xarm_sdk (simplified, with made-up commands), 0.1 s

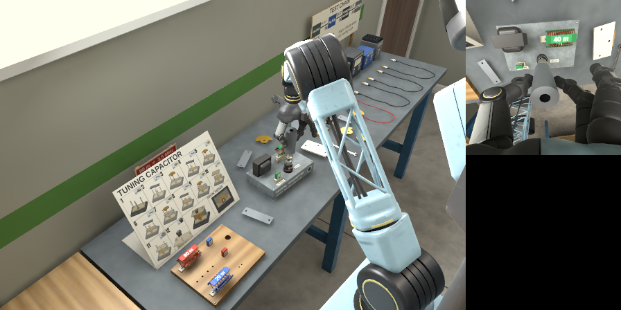R 662 -379 211, 0 -4 -100, -13 -99 3, 34, tips 0 -30 175, 30 95 176, 0 28 177, -30 94 176. Base. Camera -56 589 1095, 57 -53 -63, -70 -72 -3
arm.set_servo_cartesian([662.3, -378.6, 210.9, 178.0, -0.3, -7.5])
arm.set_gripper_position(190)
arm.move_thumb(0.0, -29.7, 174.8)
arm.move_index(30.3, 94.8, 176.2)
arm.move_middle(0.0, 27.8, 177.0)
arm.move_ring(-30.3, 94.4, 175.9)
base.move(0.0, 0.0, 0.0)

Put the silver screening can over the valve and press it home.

arm.set_servo_cartesian([663.8, -378.9, 176.8, 178.0, -0.3, -7.6])
arm.set_gripper_position(109)
arm.move_thumb(0.0, 3.3, 159.9)
arm.move_index(30.3, 94.9, 176.1)
arm.move_middle(0.0, -22.5, 150.0)
arm.move_ring(-30.3, 94.5, 175.8)
base.move(0.1, 0.0, 0.0)
